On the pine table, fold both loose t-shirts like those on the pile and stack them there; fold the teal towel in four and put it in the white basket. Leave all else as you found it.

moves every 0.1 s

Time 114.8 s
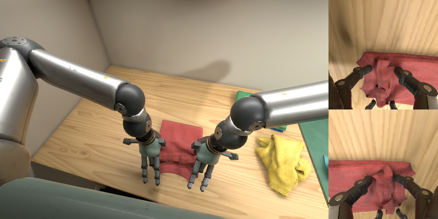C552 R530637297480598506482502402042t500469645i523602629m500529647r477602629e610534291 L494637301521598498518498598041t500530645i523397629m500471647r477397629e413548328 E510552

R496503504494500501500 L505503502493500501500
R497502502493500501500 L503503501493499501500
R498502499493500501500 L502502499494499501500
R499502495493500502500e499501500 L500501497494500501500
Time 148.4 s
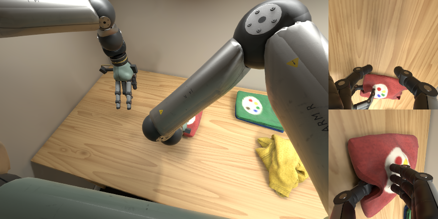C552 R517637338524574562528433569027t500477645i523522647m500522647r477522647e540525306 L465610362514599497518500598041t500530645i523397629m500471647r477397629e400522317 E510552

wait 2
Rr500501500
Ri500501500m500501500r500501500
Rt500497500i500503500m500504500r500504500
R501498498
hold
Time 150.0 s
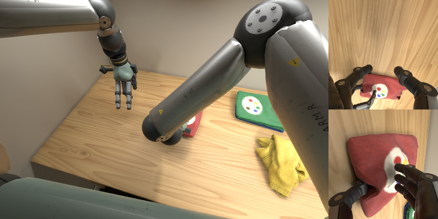C552 R517637338524574562528433569043t500469645i523530647m500530647r477530647e540524306 L465610362514599497518500598041t500530645i523397629m500471647r477397629e400522317 E510552

R498498493
R496498487
R495496483
R494494483499501500500
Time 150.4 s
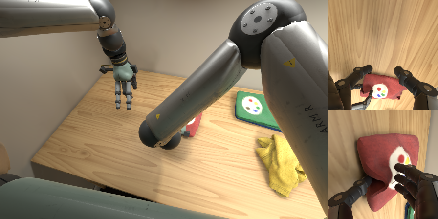C552 R516636333524574562528433569044t500468645i523530647m500530647r477530647e538524305 L465610362514599497518500598041t500530645i523397629m500471647r477397629e400522317 E510552

R495487485496501501500
R497482487494500502500
R498487492496500502500
R500495497
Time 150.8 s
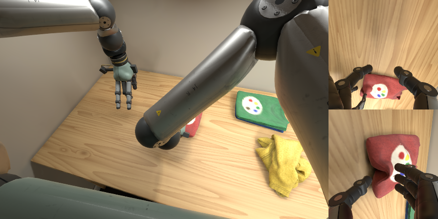C552 R513631328523579557530438573044t500468645i523530647m500530647r477530647e541519304 L465610362514599497518500598041t500530645i523397629m500471647r477397629e400522317 E510552

hold
R500499499
R501499499499500501500
R506496499498504503500
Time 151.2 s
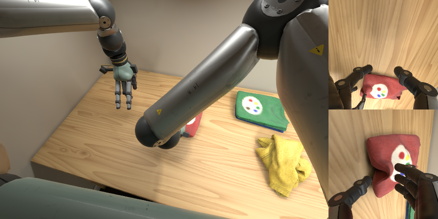C552 R514630328523579557530439573044t500468645i523530647m500530647r477530647e542519304 L465610362514599497518500598041t500530645i523397629m500471647r477397629e401522317 E510552

R512494499497508504500e516488499
R514493499495510505500e516482495
R514492499495511506500e523485497
R515491499494511507500e531492499
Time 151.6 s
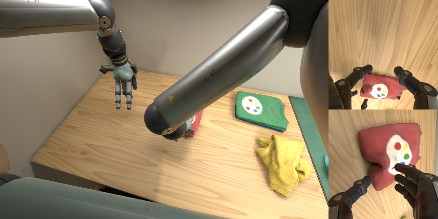C552 R518628328524584549542445572044t500468645i523530647m500530647r477530647e549513303 L465610362514599497518500598041t500530645i523397629m500471647r477397629e400522317 E510552

R516492500494512507500e534493499
R518492500494513507500
R518491499494514508500
R519490499493514508500
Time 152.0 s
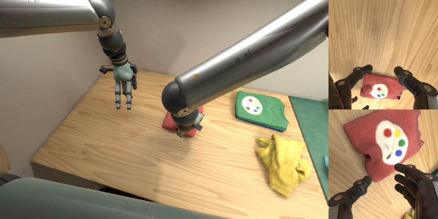C552 R525625328522590537561457567044t500468645i523530647m500530647r477530647e565510301 L465610362514599497518500598041t500530645i523397629m500471647r477397629e400522317 E510552

R520490500493514508500
R520490500493514508500
R520490499493514508500
R520490499493515508500
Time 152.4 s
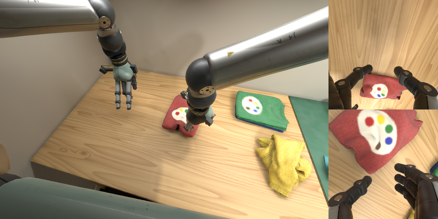C552 R534620328516596521581474553044t500468645i523530647m500530647r477530647e581510298 L465610362514599497518500598041t500530645i523397629m500471647r477397629e400522317 E510552

R519490500493514507500
R518491500493513507500
R517492499494512507500e529508491
R516492499495512507500e527509491
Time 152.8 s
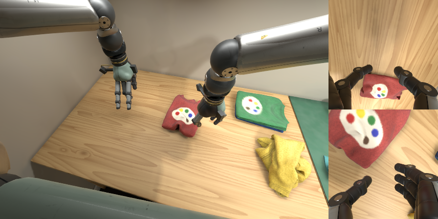C552 R542617328509599509592489538044t500468645i523530647m500530647r477530647e595511293 L465610362514599497518500598041t500530645i523397629m500471647r477397629e400522317 E510552

R515493499495511506500
R515493499495510505500
R513494499495509505500
R508496500497506503500
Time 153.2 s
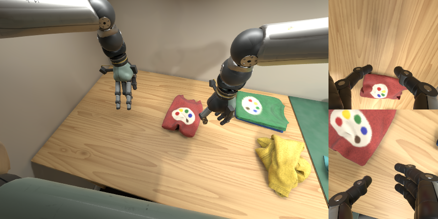C552 R548614328500600501597499523044t500468645i523530647m500530647r477530647e604514288 L465610362514599497518500598041t500530645i523397629m500471647r477397629e400522317 E510552

hold
hold
hold
hold
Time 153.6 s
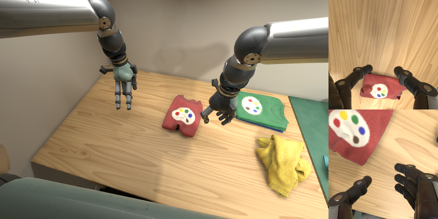C552 R548614328500600500598500521044t500468645i523530647m500530647r477530647e605514288 L465610362514599497518500598041t500530645i523397629m500471647r477397629e400522317 E510552

Lt500501500
Lt500507502i500504503m500493501r500504503
Lt500522504i500513510m500479503r500513510
Lt500536502i500521514m500469502r500520513
Lt500536499i500524514m500462498r500524514
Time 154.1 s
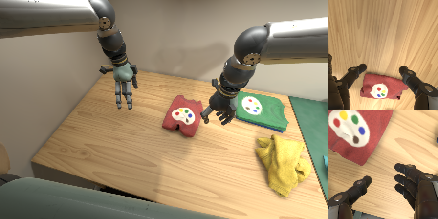C552 R548614328500600500598500522044t500468645i523530647m500530647r477530647e604514288 L465610362514599497518500598076t500547649i523408637m500454650r477408637e400522317 E510552

Lt500530496
Li500510505m500484497
hold
Lt500503499
